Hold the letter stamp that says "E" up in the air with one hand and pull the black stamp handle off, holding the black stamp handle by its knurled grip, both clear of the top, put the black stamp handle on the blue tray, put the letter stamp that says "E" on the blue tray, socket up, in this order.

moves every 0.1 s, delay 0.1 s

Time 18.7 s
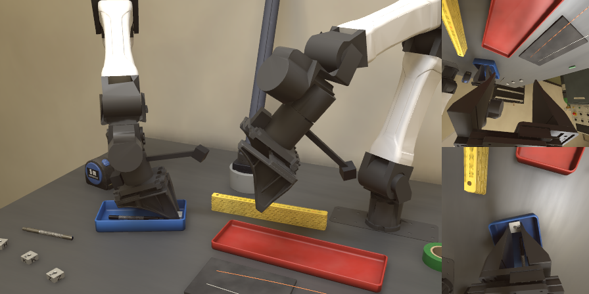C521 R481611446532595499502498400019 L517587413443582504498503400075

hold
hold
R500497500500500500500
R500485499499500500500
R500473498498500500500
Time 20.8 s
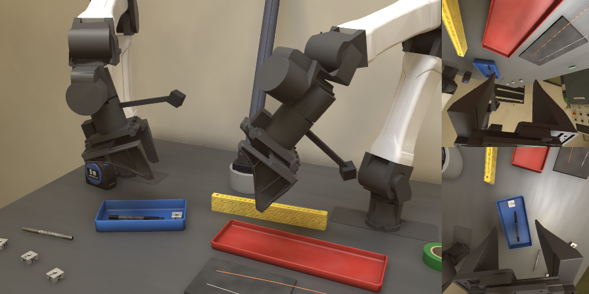C521 R470584443531595498502498400075 L517587413443582504498503400075

hold
hold
hold
hold
hold
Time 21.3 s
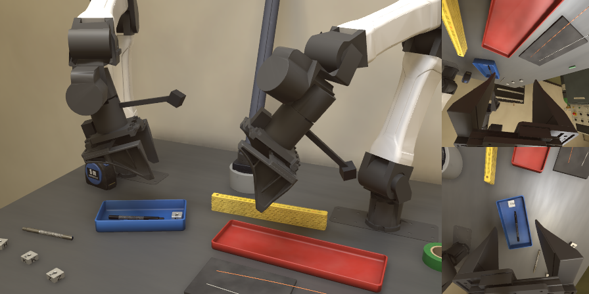C521 R470584443531595498502498400075 L517587413443582504498503400075

done
